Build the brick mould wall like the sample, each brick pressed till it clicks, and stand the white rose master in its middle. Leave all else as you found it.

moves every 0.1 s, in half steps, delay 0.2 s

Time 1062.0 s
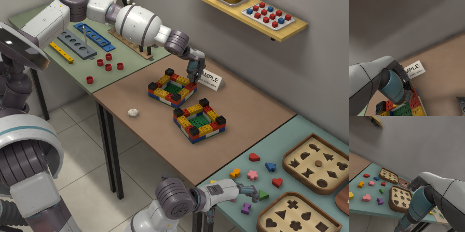C543 R546775444534593513587463533119t521486652i530630654m506630654e446825399 L526802635497600496441495419026t522464653i530418654m506418654e404715649

hold
hold
L499502498501498502500
L497506500
L499508498501498502500
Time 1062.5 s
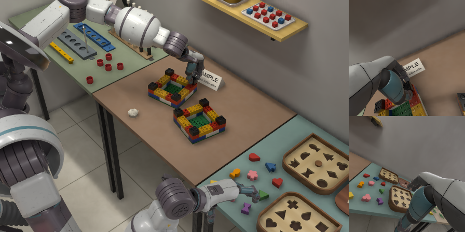C543 R546775444534593513587463533119t521486652i530630654m506630654e446825399 L525804635497600496441495419026t522464653i530418654m506418654e403716649

L498506501
hold
hold
hold
L499506498
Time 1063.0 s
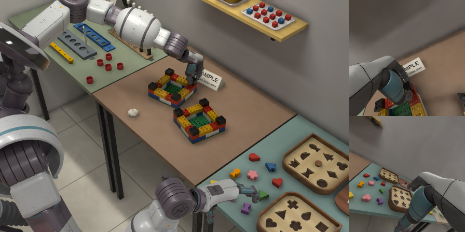C543 R546775444534593513587463533119t521486652i530630654m506630654e446825399 L525804635496600497442495419026t521464653i530418654m506418654e404716649

L502506499
L503506500
L498506501
hold
L498514501
L500524500
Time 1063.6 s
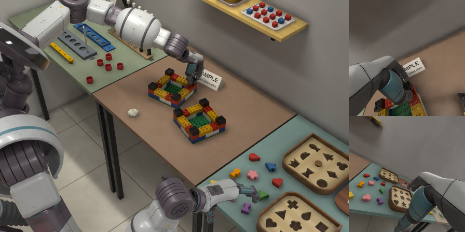C543 R546775444534593513587463533119t521486652i530630654m506630654e446825399 L525804635497600497442495419026t521464653i530418654m506418654e403717649

L500536500e508508497
L500548500
L500548500
hold
hold
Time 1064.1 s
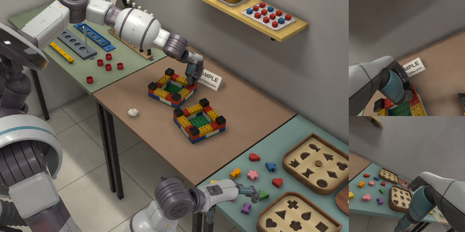C543 R545775444534593513587463533119t521486652i530630654m506630654e446825399 L525805635498600497442496419026t521465652i530419654m506419654e404717649

L497546500
L497542500
L497522500
L499504498
L499502496
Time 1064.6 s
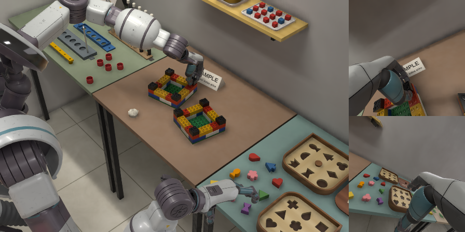C543 R545775444534593513587463533119t521486652i530630654m506630654e445825399 L525805635497600497442496419026t521465652i530419654m506419654e404717649

L501502494500500500500
L500504493
hold
hold
L501504502
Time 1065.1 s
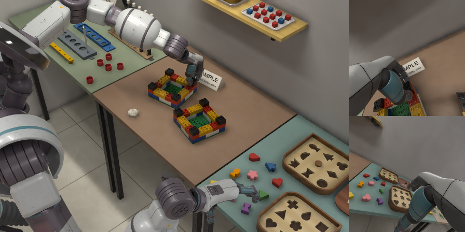C543 R546775444534593513587463533119t521486652i530630654m506630654e446825399 L525805634497600497442496419026t521465653i530419654m506418654e404717649

L500504503
L497504502
L500504500
L500504497t502480495i500512497m500506498
L502506499t501493498i500504499m500502499
L501506502t500501500i500499500m500499500
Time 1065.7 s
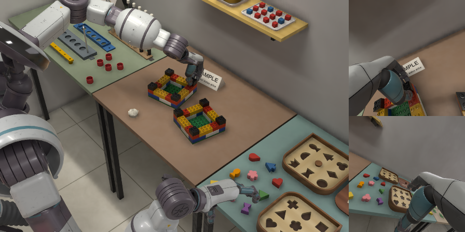C543 R546775444534593513587463533119t521486652i530630654m506630654e446825399 L525805634497600497442496419026t521465653i530419654m506418654e404717649

L501504502
L500500500t500501500i500499500m500499500
L500496500i500499500m500499500
L500490500t500501500i500498500m500498500e503488498
L500478503503500498500
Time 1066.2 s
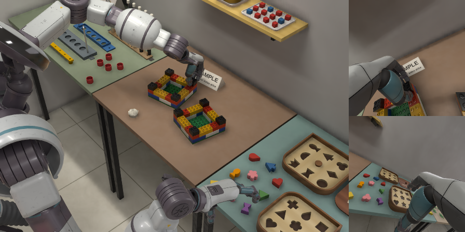C543 R546775444534593513587463533119t521486652i530630654m506630654e446825399 L525805634497600497442496419031t521468653i530417654m506416654e404717649

L501470504506500495500t501501500i500501500m500501500
L499480506i500505500m500505500
L500488503499500498500i500509500m500509500
L501496502i500510500m500511500
Lt501490499i500504499m500501500
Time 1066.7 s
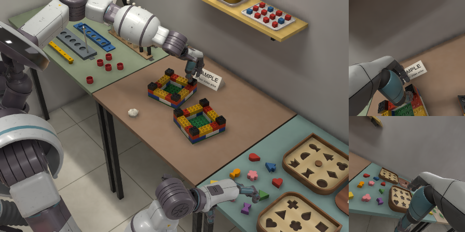C543 R546775444534593513587463533119t521486652i530630654m506630654e445825399 L525799635499600499442499419028t522468653i530420654m506420654e402714649

Lt500500501i499500500m501500500
Lt500498500i500501500m500502500
Lt499498501i500502501
Lt500495500i500503500m500504500
L500504500t500495500i500502500
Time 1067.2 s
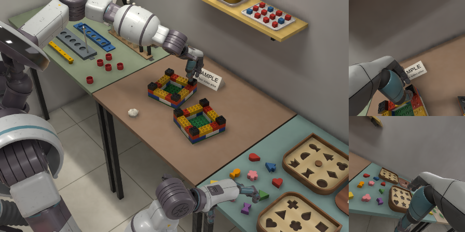C543 R546775444534593513587463533119t521486652i530630654m506630654e445825399 L526799635499600499442498419020t522466653i530425654m506425654e402714649

L500506500t500494500
L500508500
L500514500t500491498i500506498m500503499
L500522500t501483494i500512496m500506498
L498528501t500497499i500501500m500501500
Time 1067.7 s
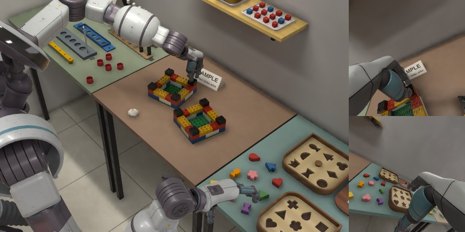C543 R546775444534593513587463533119t521486652i530630654m506630654e445825399 L526801635499600499442498419008t522457653i530429654m506428654e403715649

L498534501t500496499i500499501e506508498
L498538501504500499500t501494499
L498536497514500495500t501493498i500499500m500501499
L498536497514500495500t501492498i500499500
hold
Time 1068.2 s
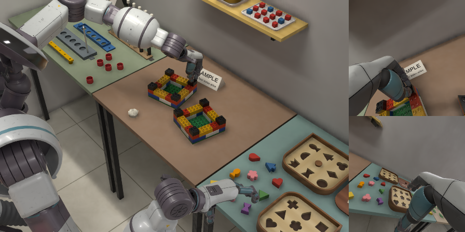C543 R545775444534593513587463533119t521486652i530630654m506630654e445825399 L525802635503600503442504419005t521455652i530432653m506428654e403715649

Lt502496499
Lt502495499
Lt502494499i500503499
L502528506t502493499m500504499
L502514503
L502500503
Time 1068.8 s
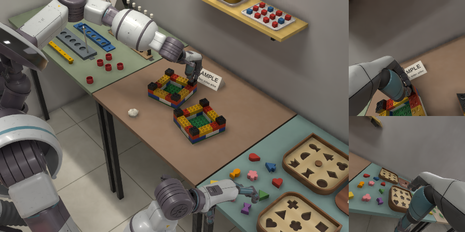C543 R545775444534593513587463533119t521486652i530630654m506630654e445825399 L525802634504600505442507419005t520454652i530431653m506427654e403715649

L502486503500500500500t502495498i500502499
L500476500t501497499i500501500m500502499
Re502500499 L492474496500502500500t500502500i500497501m500501499e491482502
L473484485500508500500t500507502i500494502m500496501e479484509
L454492473500516500500t500515502i500486502m500488501e455490520
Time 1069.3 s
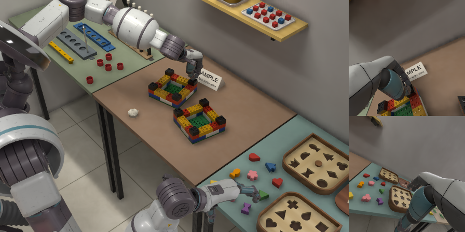C543 R546775445534593513587463533119t521486652i530630654m506630654e446825399 L525798635504600505442506419000t522450651i530432653m506430654e401713650

L431502460500526500500t500522501i500480501m500485500e432498527
L415506452500532500500t500521501i500481500m500486500e418500531
L405512445500536500500m500487500e414506529
L404512440498536501500i500494500e409510527
L402514441498536501500t500502500e407510523
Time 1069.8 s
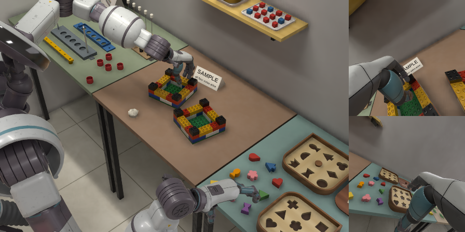C543 R546775445534593513587463533119t521486652i530630654m506630654e445825399 L509797625505600505426507433042t522474653i530410655m505413654e384712656

L403514443498536501500e407512521
Re497498500 L403512443497538500500e407510516
L402512441496538501500e403512511
L401514443497536502500e409518507
L403512443498536501500e410520504
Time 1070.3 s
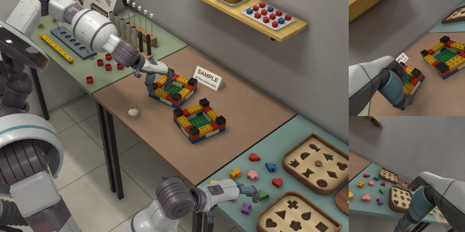C543 R546775444534593513587463533119t521486652i530630654m506630654e445825399 L486800611507600503410508458051t522477654i530406655m505406655e364715661

L415518449498532501500e420516504
L431526460498526501500e439518499
L454530473498518501500e463516498
L477528487
L492520496498504501500
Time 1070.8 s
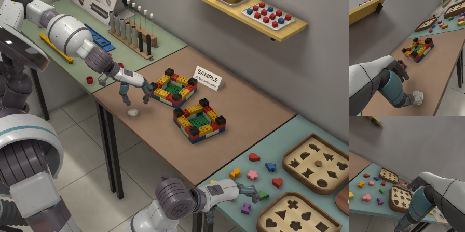C543 R546775444534593513587463533119t521486652i530630654m506630654e446825399 L462804597508600501401508486051t522477654i530406655m505406654e343719662

L500510500
hold
hold
L500502500
L498512497500498503500
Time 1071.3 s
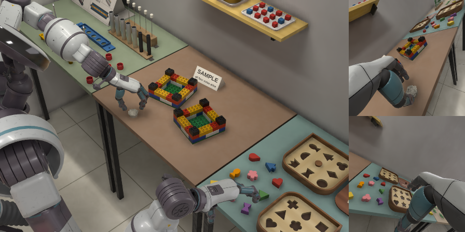C543 R546775444534593513587463533119t521486652i530630654m506630654e446825399 L459808596507600500401507491051t522477654i530406655m505406654e340721662

L497524492
L498532494
L499532498t500496500i500502500m500502500
L500524500t500493500i500506500m500505500
L500516500t500490500i500509500m500509500
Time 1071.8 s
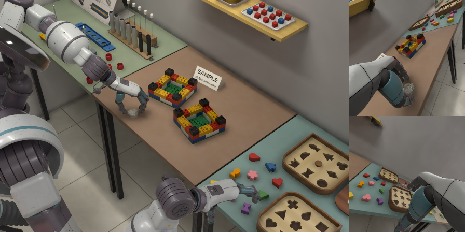C543 R546775444534593513587463533119t521486652i530630654m506630654e446825399 L459813595506600500401506490051t522477654i530406655m505406654e343723662

L500508500t500489500i500511500m500510500
Lt500489500i500511500m500511500
Lt500499499i500501499m500501499
Lt500494498i500503499m501501499
Lt501488496i500506498m501502498
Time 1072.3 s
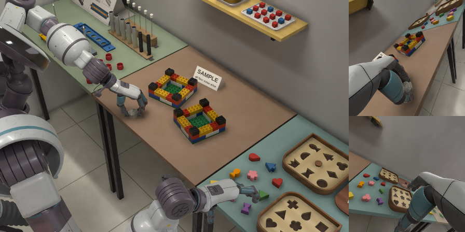C543 R546775444534593513587463533119t521486652i530630654m506630654e446825399 L459816595506600500401506490034t522470655i530416656m505415656e344725662

Lt501484496i500509498m501504498
Lt501486497m500505498
Li499510497m500507498
L500500500t501487497
hold
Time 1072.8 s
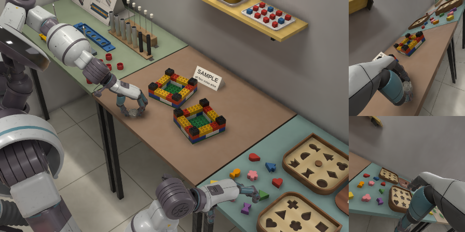C543 R546775444534593513587463533119t521486652i530630654m506630654e446825399 L459816595506600500401506490032t522468653i530416655m506414654e344725662

L500494500t501486497m500505499
L500486500
L503470500e497482500
L505450504e492474499
L522440519e494472499
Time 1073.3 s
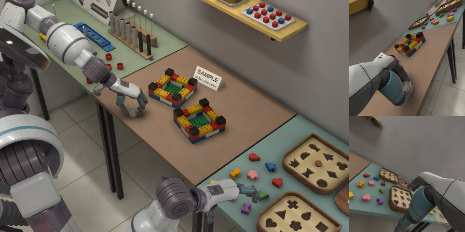C543 R546775445534593513587463533119t521486652i530630654m506630654e446825399 L459813595506600500401506490032t522468653i530417654m506415654e343723662

L546442540500500497500e503474498
L568452556499500496500e519478498
L580464568501500494500e527476499
L583474572501500494500e533478500
L583476572501500494500e537482499
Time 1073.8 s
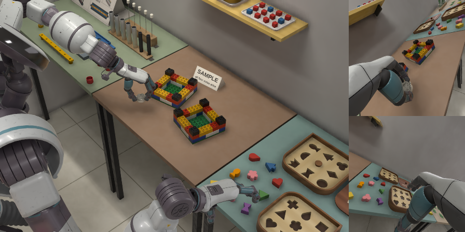C543 R546775444534593513587463533119t521486652i530630654m506630654e445825399 L472800606509600500401508490031t522468653i530417654m506415654e345716662

L583476572501500494500e542484498
L583476572502500493500e548484496
L581492569502500493500e546488497
L573518565501500494500e550500497
L554542547
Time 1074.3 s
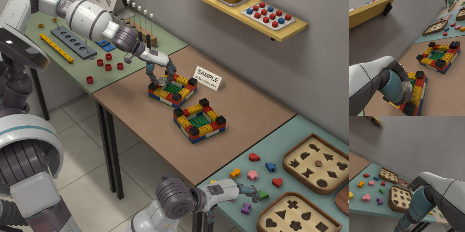C543 R546775444534593513587463533119t521486652i530630654m506630654e446825399 L495795625513599500401513491030t522467653i530418654m505415654e357711661

L525560523
L505558506
L496542498
L496522498
L499510498502500499500
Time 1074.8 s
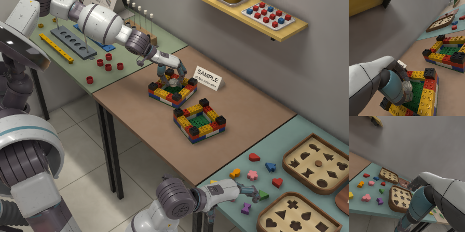C543 R546775445534593513587463533119t521486652i530630654m506630654e446825399 L502806631514599500401514491030t522467653i530418654m505415654e364715661

L500504500502500499500
L500500500
hold
hold
hold
L500498500
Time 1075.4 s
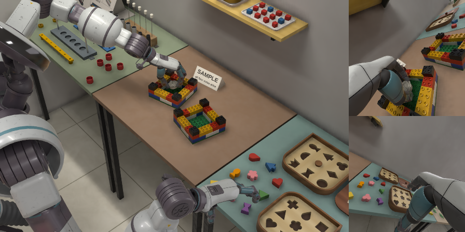C543 R546775444534593513587463533119t521486652i530630654m506630654e446825399 L502808631515599501402515491030t522467653i530418654m505415654e364718661

hold
Li500507499m500506498
hold
hold
L499512498
L498522497500498500500
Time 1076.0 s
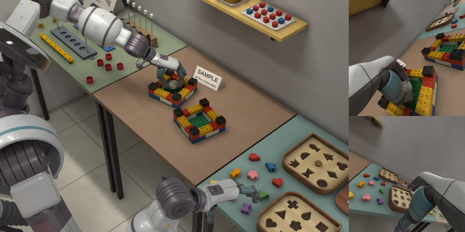C543 R546775444534593513587463533119t521486652i530630654m506630654e446825399 L502808631515599501402515491030t522467653i530417654m505415654e364718661

L499526498e507508500
L500522500
L500516500
L500512500
L500506500
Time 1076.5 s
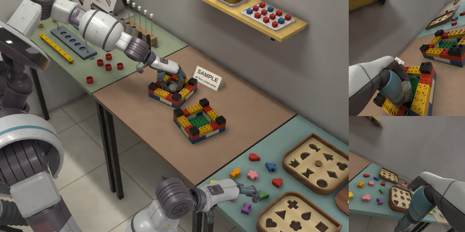C543 R546775444534593513587463533119t521486652i530630654m506630654e445825399 L502813630515599501402515490030t522467653i530418654m505415654e365720661

hold
L500500500
hold
Lt500491498i500506499m501504499
Lt500497500i500502500m500501500
Lt500501500i500499500m500499500
hold
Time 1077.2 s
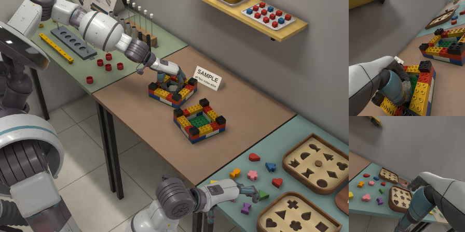C543 R546775444534593513587463533119t521486652i530630654m506630654e445825399 L502814630515599501402515490030t522467653i530417655m505415654e366720661

Lt500501500i500499500m500499500
Lt500501500
Lt500504500i500497500m500497500
Lt500506500i500496499m500495499
Lt500507500m500495499
Lt500507500i500498500m500495500
Lt500508501m499495501
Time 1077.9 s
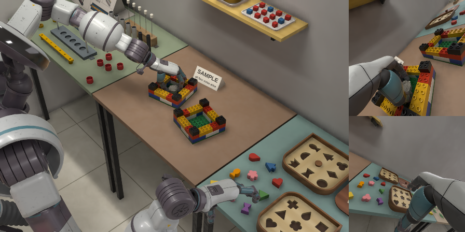C543 R546775444534593513587463533119t521486652i530630654m506630654e445825399 L502814630515599501402515490036t522469652i530412654m505412654e366720661

hold
Lt500507501
L500502503m499496501
L500498503t500508501i500498500m500494501
L501496502t500509501i500497500
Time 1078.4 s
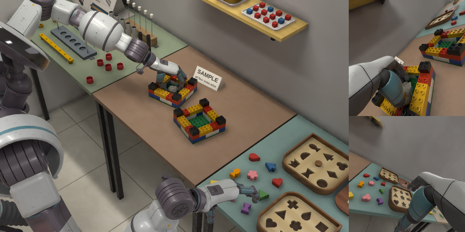C543 R546775444534593513587463533119t521486652i530630654m506630654e445825399 L502814630515599501402515490042t522472653i530411655m505410654e366720661

L501492502
L500486500t500506500m500495500
L500480500t501504500
L502474499t500501500m500501500
L500468500t500498500m500504500
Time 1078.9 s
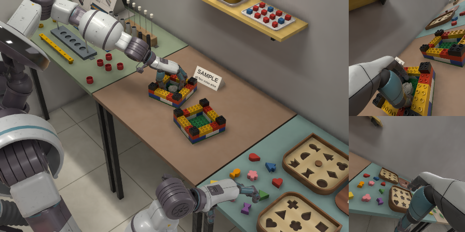C543 R546775444534593513587463533119t521486652i530630654m506630654e445825399 L502811631515599501402515490054t521481653i530408655m505404655e365719661

Re500502500 L491450505500500503500t500495500e484468499
L479430511499500506500t500495500m500503500e473454498
L458418524500500510500t500496500
L442422537498500514500
L438432540497500515500
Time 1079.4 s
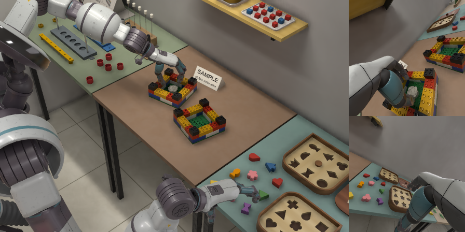C543 R546775444534593513587463533119t521486652i530630654m506630654e446825399 L499798632512599501401512490049t521477653i530408655m505408655e358711661

L442446537498500514500e447502500
L458462527500500513500e463508501
L475478517
L490490507499500506500
hold
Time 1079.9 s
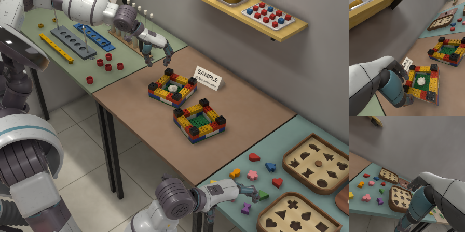C543 R546775445534593513587463533119t521486652i530630654m506630654e445825399 L485783642501600500401501489048t521476653i530408655m505408655e346709661

L500500500
hold
hold
hold
hold
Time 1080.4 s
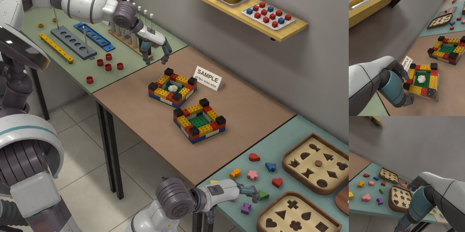C543 R546775444534593513587463533119t521486652i530630654m506630654e445825399 L484783642500600500401500489048t521476653i530408655m505408655e346709661

hold
hold
hold
hold
hold
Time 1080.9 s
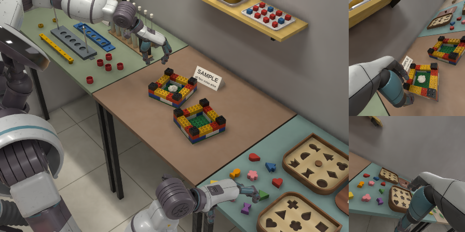C543 R546775444534593513587463533119t521486652i530630654m506630654e445825399 L484783642500600500401500489048t521476653i530408655m505408655e346709661

done
